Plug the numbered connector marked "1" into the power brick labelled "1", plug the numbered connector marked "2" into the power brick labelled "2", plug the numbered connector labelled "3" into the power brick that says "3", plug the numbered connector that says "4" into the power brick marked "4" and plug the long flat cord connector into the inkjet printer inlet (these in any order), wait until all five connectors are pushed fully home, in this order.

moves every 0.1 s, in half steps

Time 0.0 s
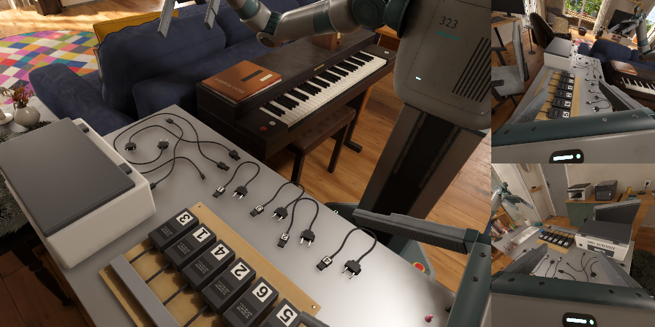C543 R462577455488545411408529527128e528605538 L529585298438547562553467578128e643592282

R504498500500500500460 L503498501
R511506487503500501460
R525518469505502502460
R541536445508502503460
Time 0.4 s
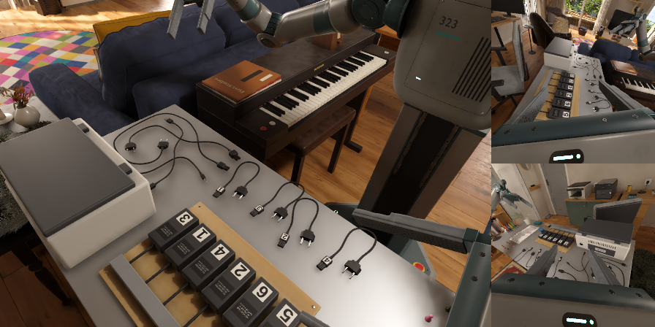C543 R464579452487547412408528528064e528605538 L529585298438548562553466578128e643592282

R557552423513502503460 L504498500
R568562409514502502478
R574568403515504503500
R573570402515504503500
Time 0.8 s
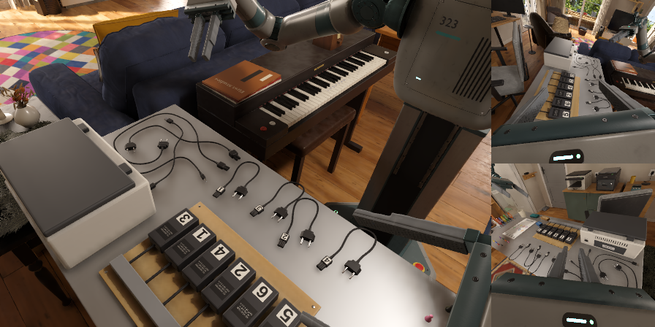C543 R473588439486553416409525532027e531608538 L530585298438548562553466578128e643592282

R568572400515504503500
R552574396515502503500
R533576390517502502500
R517574390517502502500
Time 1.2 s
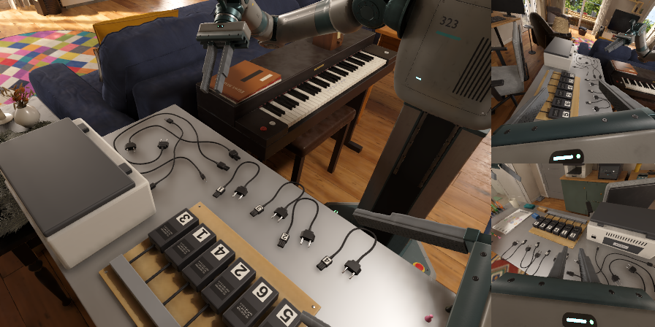C543 R482603419483561423409520536027e527606537 L530585298438548562553466578128e643592282

R508568390515504503500e411424472
R506560398513504504500e407404472
R510548414511502503500
R513538428508502503500
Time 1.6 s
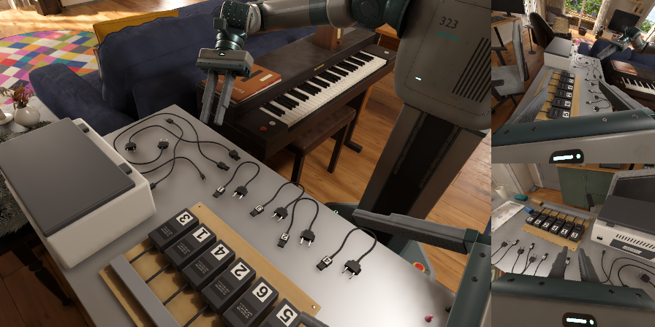C543 R482612404481567428409516539027e512593532 L529585298438548562552466578128e643592282

R513534437508502503500e444492439
R517534433508502503500e459558411
R524538420508502503500e466600382
R536542407510502502500
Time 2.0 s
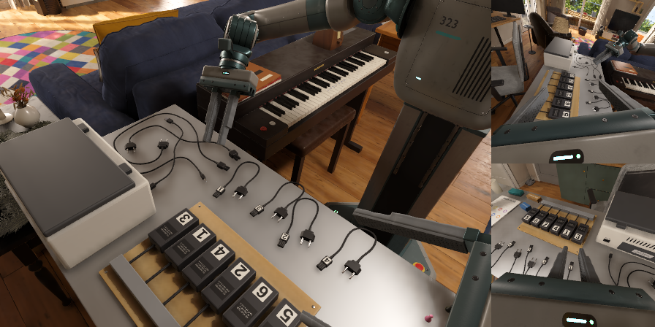C543 R485620391479570432410513541027e505598519 L529585298438548562553467578128e643592282

R548546397510502502500
R561548392513502503500
R576550393513502503500
R585550400513504503500
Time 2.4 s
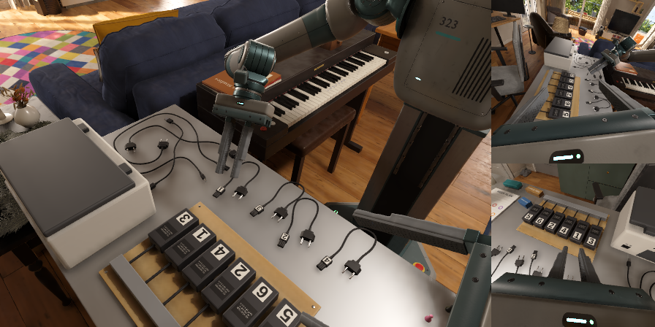C543 R495628373478575437410509543027e501615493 L529585298438548562552466578128e643592282

R595550410511504503500
R604550422512502505500
R612552438513502504500
R616552454513502503500
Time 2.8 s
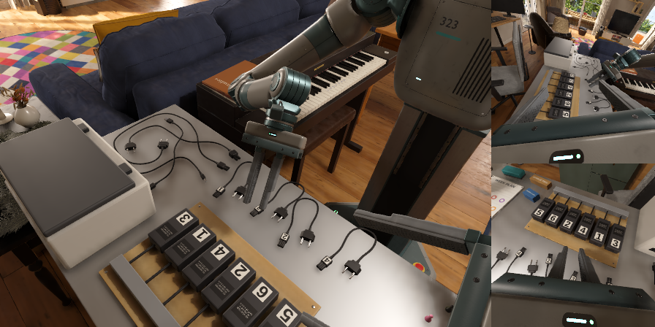C543 R512637360475578443411504545027e506628469 L530585298438547562553466578128e643592282

R612550474512504501500e529532413
R600544489510502502500e508506437
R579534500508502503500e489486456
R554524504507500501500e484482470
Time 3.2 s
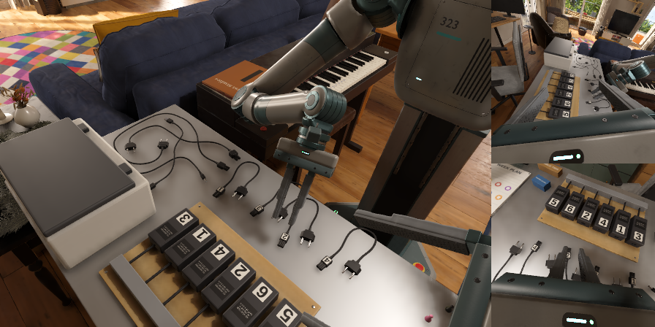C543 R528645357473581448411500547027e509631457 L530585298438547562553466578128e643592282

R531514504e487484484
Re492490493
L501498502
hold
hold
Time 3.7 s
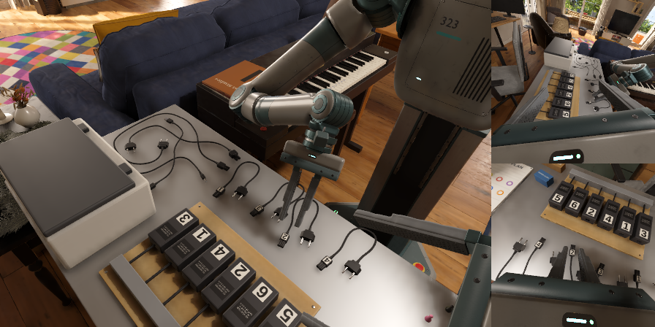C543 R530646357473582449411500546027e507629455 L530585298438547562553466578128e643592282

R501498502
hold
R502498504
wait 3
R499518498
R496538493
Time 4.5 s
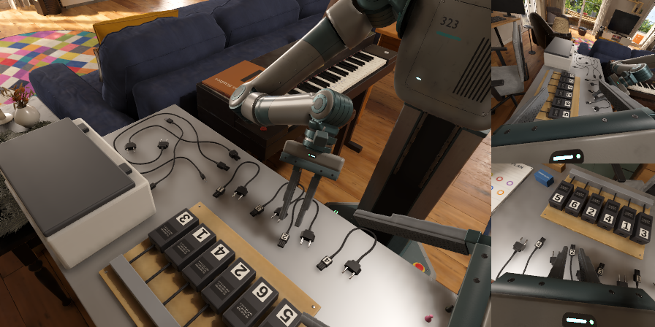C543 R530647358473582449411500546027e507629455 L530585298438547562553466578128e643592282

R495554491
R496558493
R498548496
R500538500
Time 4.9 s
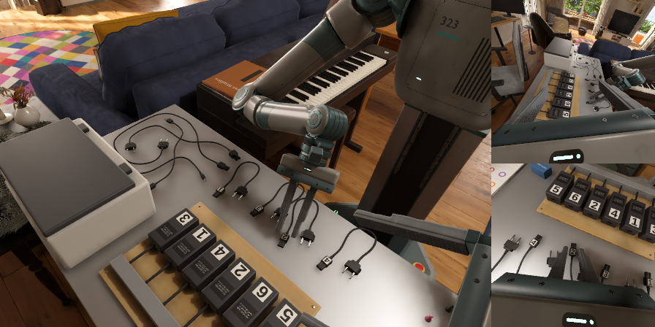C543 R529656356473582449411500546027e510632459 L530585298438547562553466578128e643592282

hold
R501510502
hold
hold
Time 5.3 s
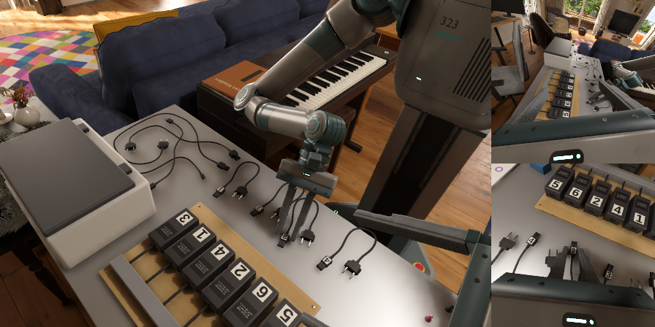C543 R529659356473582449411500546027e511633461 L530585298438547562553466578128e643592282

hold
R503498501500500500473
hold
R503498501
hold
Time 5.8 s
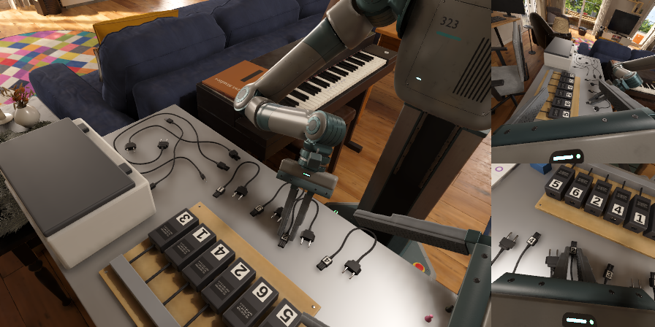C543 R529659356473582449411500546018e511633461 L530585298438547562553466578128e643592282

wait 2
R499482498498502501500
R495466496498504501500
R482454482500514500500e482482453
R465452466500524500500e470464430
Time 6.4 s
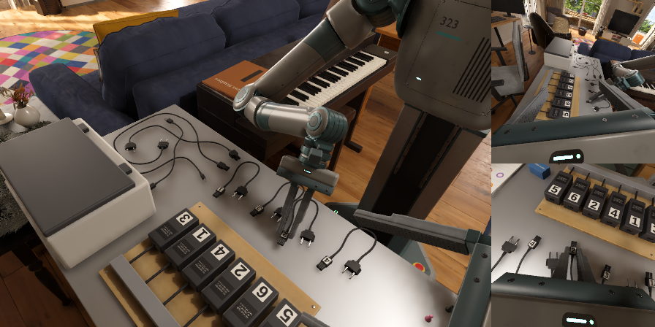C543 R528655355472582449413500548018e510632458 L530585298438547562553466578128e643592282

R449472450502532499500e461450421
R440494441502536499500e459444424
R442510444500532500500e467448436
R448512452500526500500e473454448
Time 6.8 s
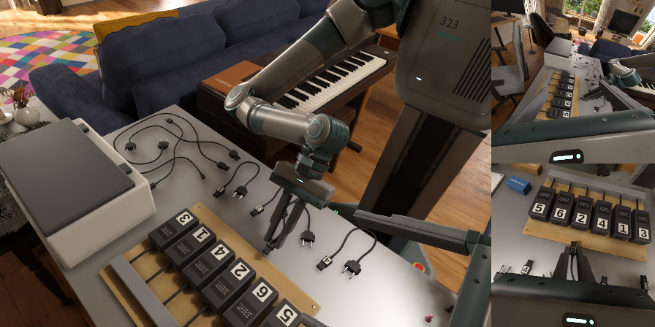C543 R519652346463582456423500564018e504624445 L530585298438547562553466578128e643592282

R461508464500516500500e478464466
R473504474e480468479
R484502486e486480489
Re492488497
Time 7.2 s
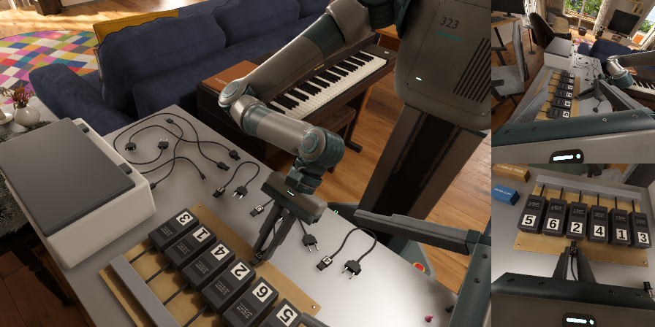C543 R514654341460582459428500569018e501618440 L530585298438547562553466578128e643592282

hold
hold
R501498502
hold
R500498500
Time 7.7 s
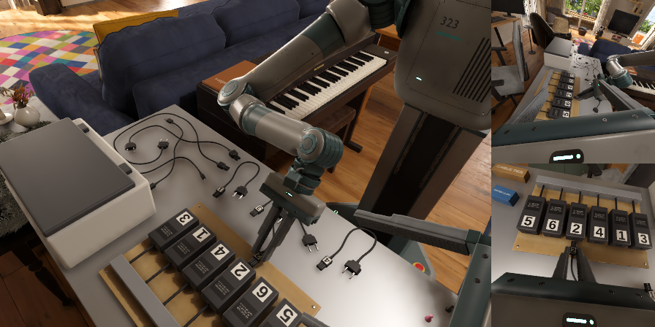C543 R513654340460582459428500569018e500618440 L530585298438547562553466578128e643592282

R495498496500502500500
R495498494
R494498492
R494498492
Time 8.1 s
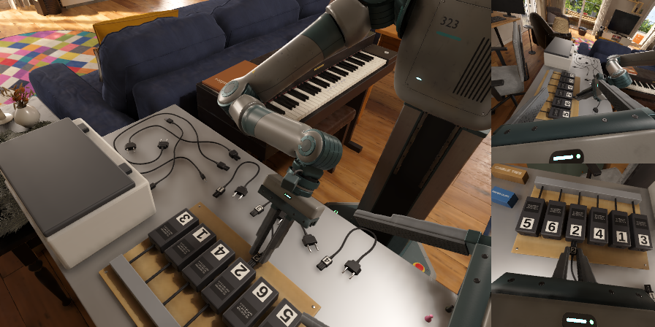C543 R512654339460582460429500570018e500617440 L530585298438547562553466578128e643592282

R492498493
R491498491
R491498491
R490498489
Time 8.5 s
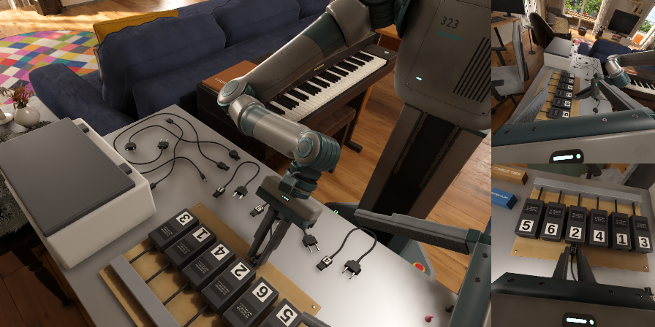C543 R511654338460583460428500570018e500617439 L530585298438547562553466578128e643592282

R489498488
R486498487
R487498489
R485498485
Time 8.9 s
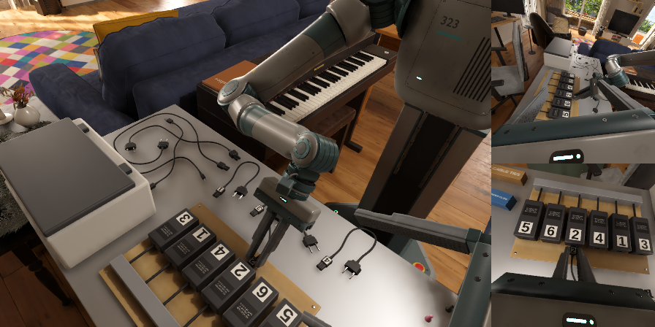C543 R510654337461583461428499570018e500616438 L530585298438547562553467578128e643592282

R483498484
R482498482
hold
R490498489
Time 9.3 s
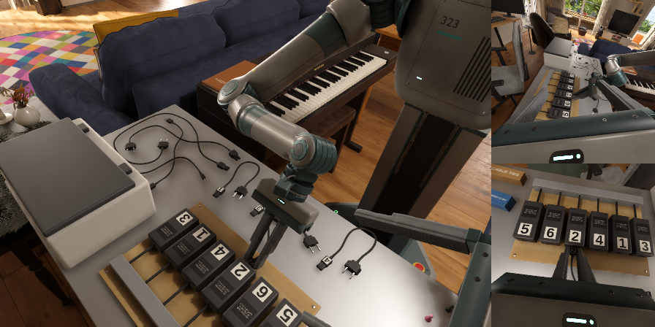C543 R509654336461584461428499570018e500616437 L530585298438547562553466578128e643592282

R495498494495500503500
R496498497
R500498500
R504496503
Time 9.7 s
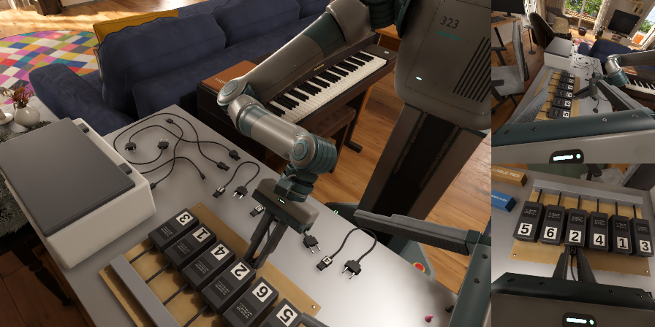C543 R509654336461583460428500570018e500616438 L530585298438547562553466578128e643592282

R505496504
hold
hold
hold
R504496503498500501514
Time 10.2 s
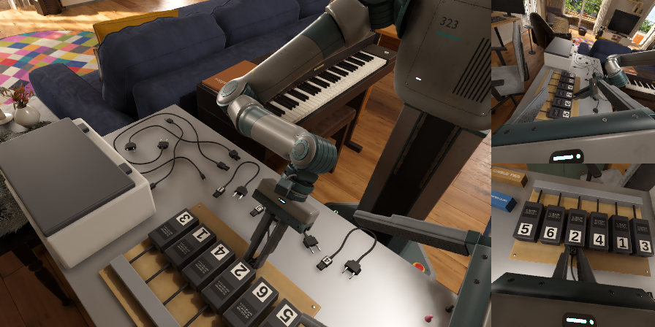C543 R509654336460582459428500570018e500617438 L530585298438547562553466578128e643592282

R504496503500500500510
hold
hold
hold
hold
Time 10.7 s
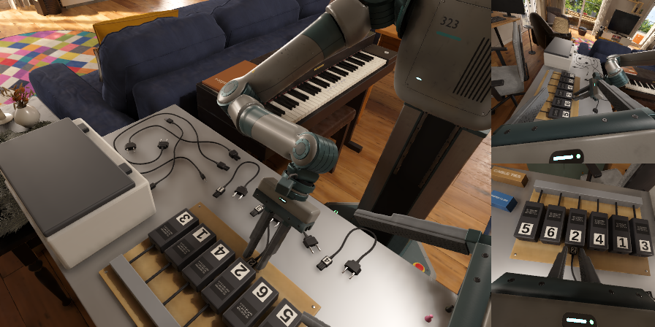C543 R510654336460582459428500570028e500617438 L530585298438547562553466578128e643592282

hold
hold
R505490504
R514468513e491486496
R532448522498502501500e478462484
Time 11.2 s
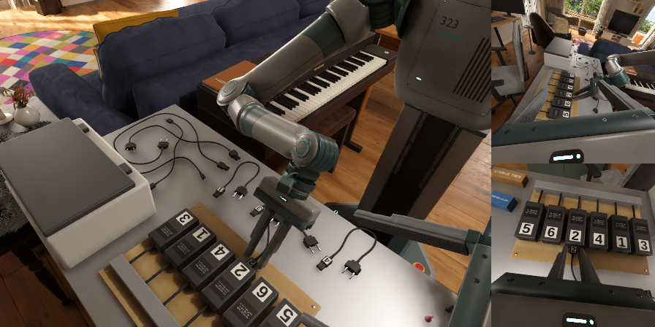C543 R510653337460582459428500570028e500616438 L530585298438547562553466578128e643592282

R561438527499504498500e470438464
R591448527501508497500e476428436
R615470522504510498500e492432410
R629492514504510498500e509440392
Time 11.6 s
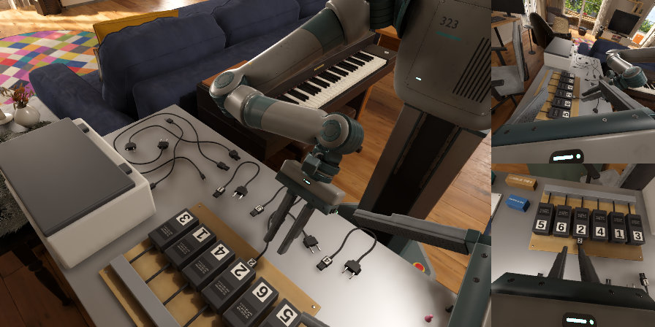C543 R523644341460582460431501572028e496606430 L530585298438547562553466578128e643592282

R632504511504510498500e524444380
R626508509504510498500e532446380
R614508507504510498500e538446386
R593506506e538452404
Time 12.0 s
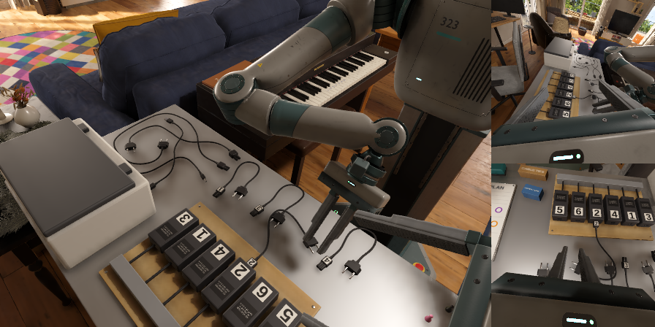C543 R541645342458583463435500576028e501597410 L530585298438547562553466578128e643592282

R571504506502506499500e529454425
R546502506e519462450
R525500505e509474473
R511500503e502486490
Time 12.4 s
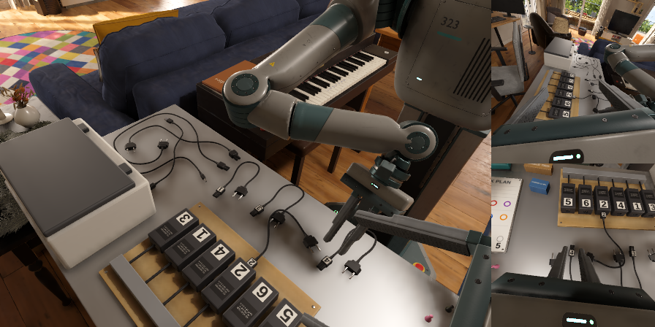C543 R553646342457583465437500578028e505591400 L530585298438547562553466578128e643592282

hold
hold
hold
R497518499500500500497e494492501
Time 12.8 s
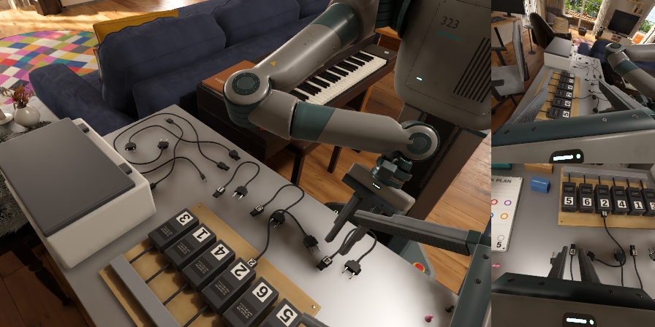C543 R554646342457584465437500578028e505590399 L530585298438547562553466578128e643592282

R494538497e493484499
R493554495e493478495
R493558495e495474491
R496550497501500497500e496480493
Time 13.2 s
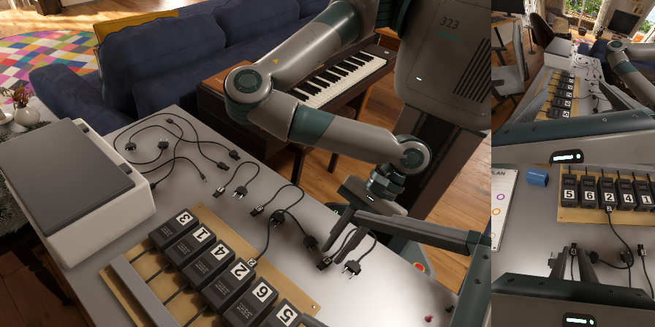C543 R553654341457583465437500578025e505587398 L530585298438547562553466578128e643592282

R497536499e497484495
R499522503e499492498
hold
hold
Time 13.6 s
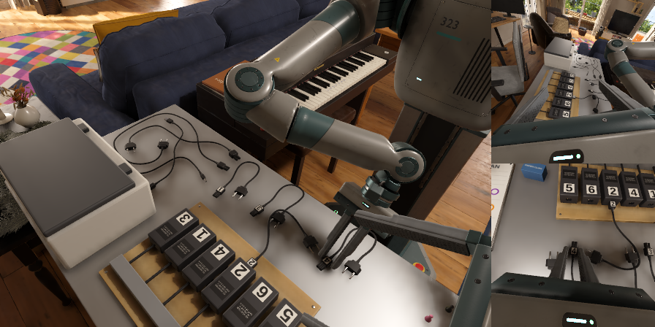C543 R552659341458584466437500578025e505585397 L530585298438547562553466578128e643592282

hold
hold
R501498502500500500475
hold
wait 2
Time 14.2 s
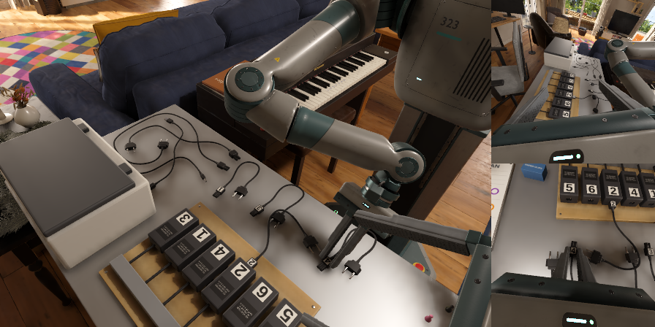C543 R552659341458584466437500578018e505585397 L530585298438547562553466578128e643592282

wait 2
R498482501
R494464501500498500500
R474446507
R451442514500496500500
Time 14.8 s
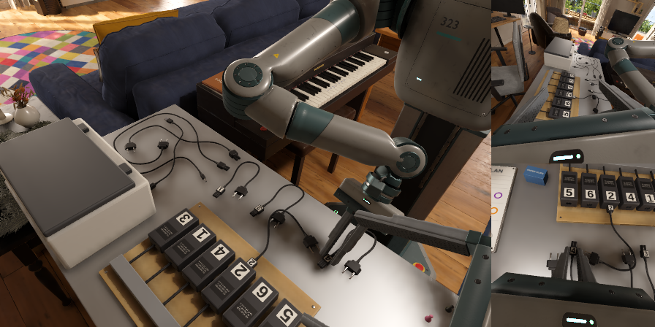C543 R551655341458584466437500577018e503582398 L530585298438547562553466578128e643592282

R423456529500494500500e434450572
R400474538500492500500e424452598
R387490547500492500500e423458616
R382498550500492500500e428462627
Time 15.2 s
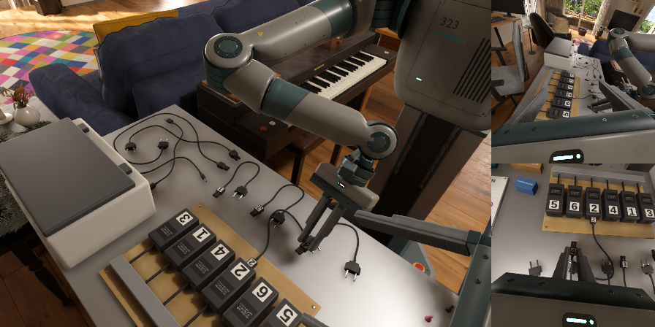C543 R536649346460584464434500575018e492575411 L530585298438547562553466578128e643592282

R382498550500492500500e435464632
R383500547500492500500e446468631
R387504538500492500500e459474620
R397508526e468480604
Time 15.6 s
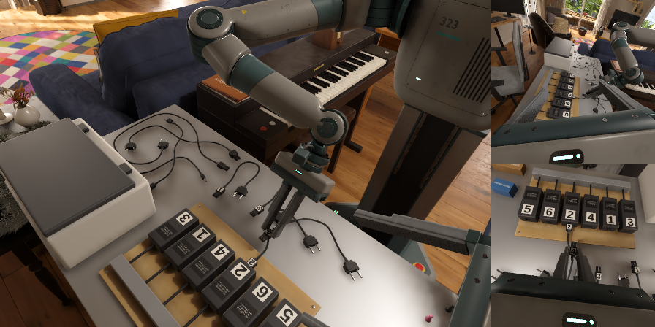C543 R517650353461584462430500572018e482569433 L530585298438547562553466578128e643592282

R413516506500494500500e482490570
R433522487e492498536
R453522479e497506513
R471516479e500506500
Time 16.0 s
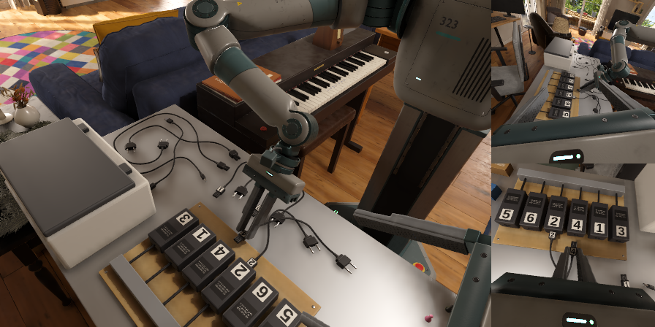C543 R504653353463584462428500570018e480568442 L530585298438547562553466578128e643592282

R485508488e501504497
R495502494e499500498
hold
hold
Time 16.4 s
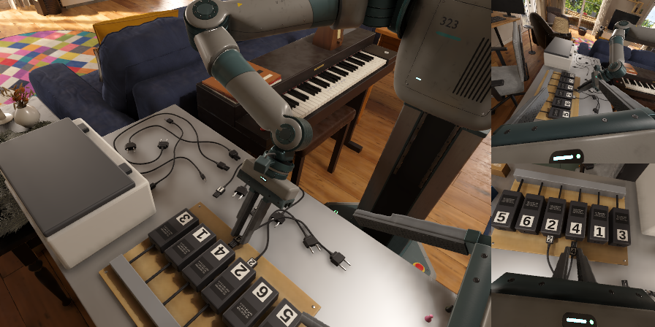C543 R502654351463584461428500570018e480568442 L530585298438547562553466578128e643592282

hold
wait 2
R503498501
hold
hold
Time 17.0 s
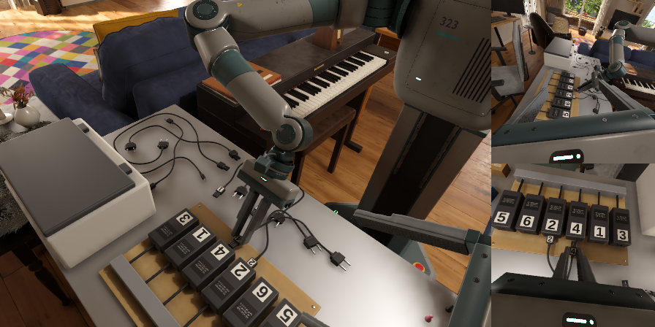C543 R502654351463584461428500570018e480568442 L530585298438547562553466578128e643592282

R503498501
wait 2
R501498502502498499500
R501498502504498495500
R500496500507500492500
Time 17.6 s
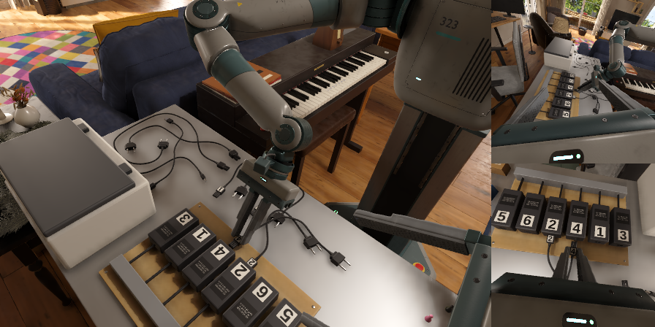C543 R502654351464585462428500569018e480568441 L530585298438547562553466578128e643592282

R500494500509500491500
R500494500511500490500
R501494502511500490500
R501496502509500491500
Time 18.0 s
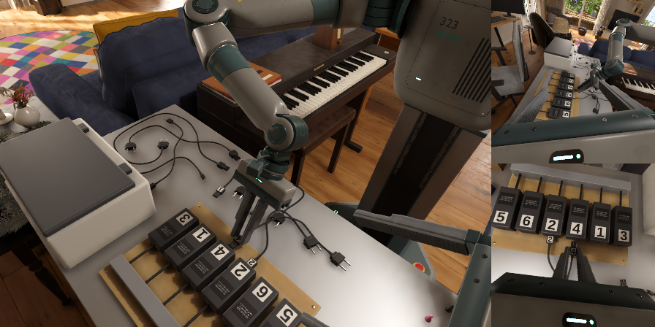C543 R502654351469589467428500569018e480565441 L530585298438547562553466578128e643592282

hold
R500496500
R498498496
R495498494
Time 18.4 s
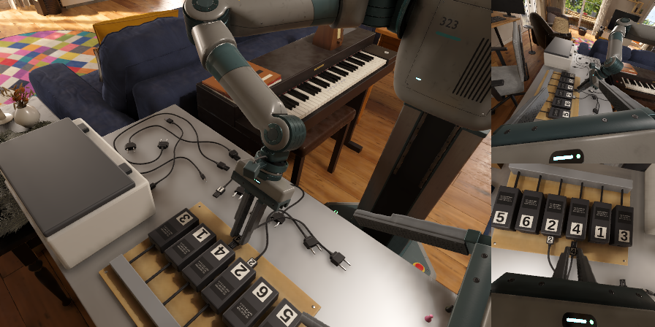C543 R501654350471590469428500569018e480564440 L530585298438547562553466578128e643592282

R494498492
R492498493
R492498493
R491498491
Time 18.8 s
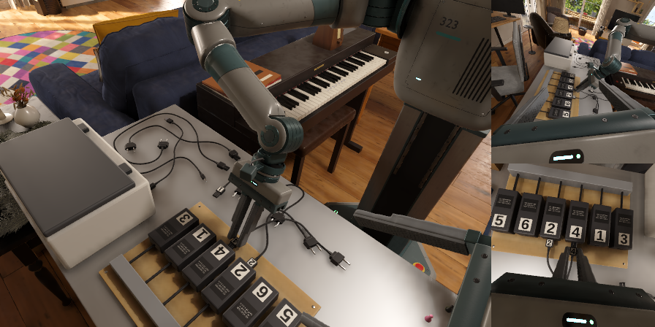C543 R500654349471590469428500569018e480564440 L530585298438547562553466578128e643592282

R493498490
R492498488e503494485
R489498488
R488498486
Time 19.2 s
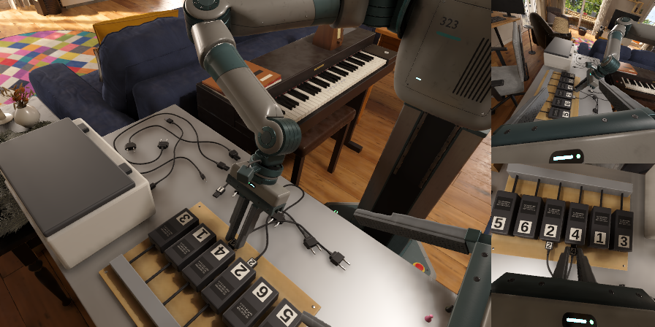C543 R499654348471591470428500569018e480563439 L530585298438547562553466578128e643592282

R488498486
R485498485
R485498483
R484498481
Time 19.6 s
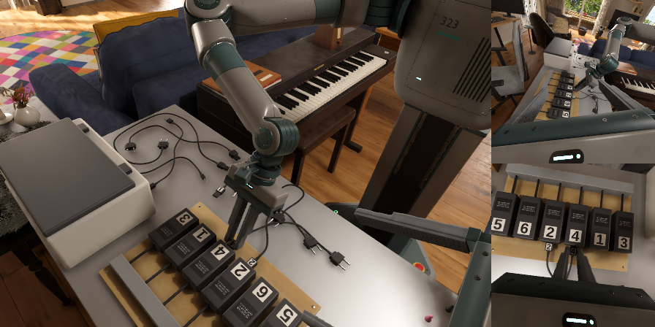C543 R498654347472591471428500569018e481563438 L530585298438547562553467578128e643592282

hold
R490498489
R494498492
R498498496
R500498500
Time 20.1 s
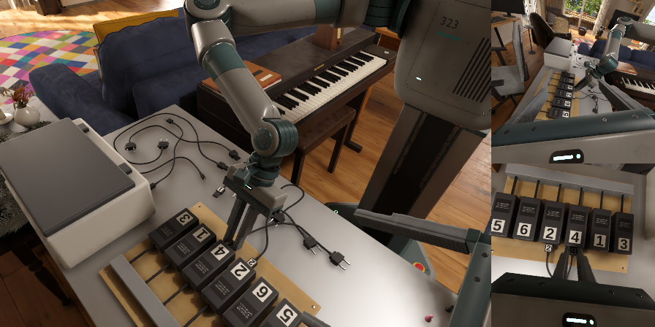C543 R498654347472591470428500569018e481563438 L530585298438547562553466578128e643592282

R504498503
R505498504
hold
hold
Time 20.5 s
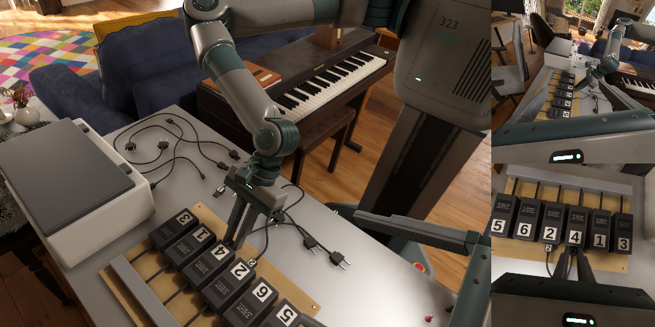C543 R498654347471590469428500569018e480564438 L529585298438547562553466578128e643592282

R505498502
hold
hold
R504498503500498500515 L503498501
R504498503500498500510
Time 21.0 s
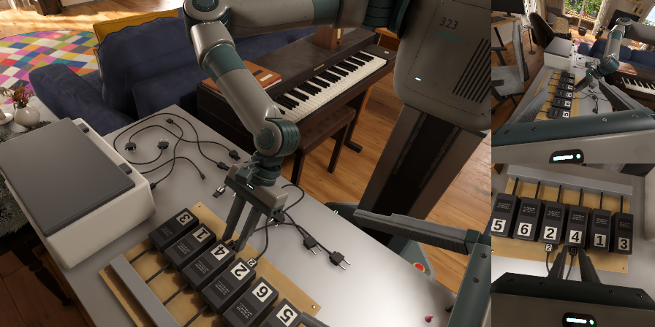C543 R498654347470590469428500569033e480564438 L530585298438547562553466578128e643592282

hold
L501498502
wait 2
R505490504
R515468515
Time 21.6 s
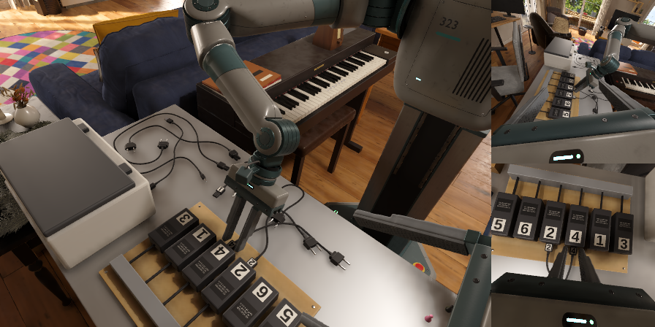C543 R498654347471590469427500569028e480564439 L530585298438547562553466578128e643592282

R525448532498502501500
R542440559496504505500e491472534
R554450587493504508500e490482546
R559474607490506512500e491508552
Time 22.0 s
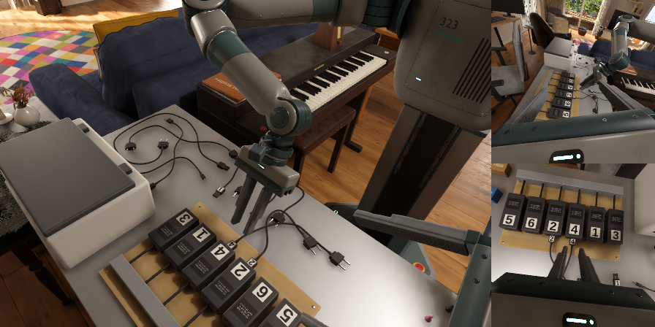C543 R504645355468589467428500570028e479560444 L530585298438547562553466578128e643592282

R560498611489506513500e493530551
R554510605489506510500e498542544
R547512591491506509500e498540535
R536508569493504508500e500534522
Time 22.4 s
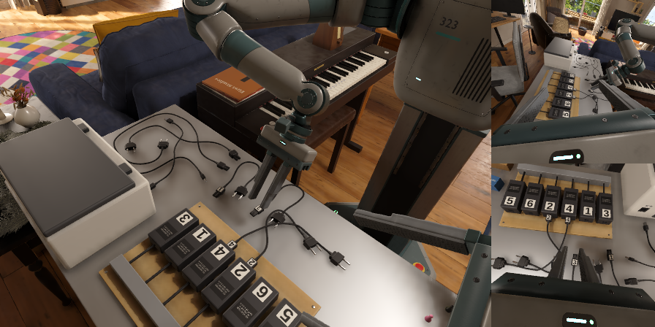C543 R513646372462584463431500572028e478565452 L530585298438547562553466578128e643592282

R527506547
R516502526
hold
R503500505500502500500
